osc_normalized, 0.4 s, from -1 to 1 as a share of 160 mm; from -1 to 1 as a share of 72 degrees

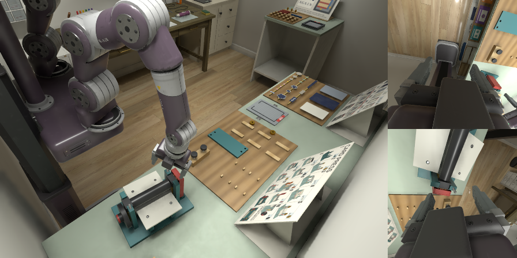R 158 -386 1039, 2 28 -96, -41 88 25, 94. L 413 -42 1147, 0 0 -100, 0 -100 0, 94. Base. Camera -142 -769 1679, 53 49 -69, 71 -70 5

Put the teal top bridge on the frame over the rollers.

[0.576, 0.049, 0.014, -0.055, -0.048, 0.195, -1.00, 0.002, 0.000, -0.001, 0.000, 0.000, 0.000, -1.00, 0.000, 0.000, 0.000]
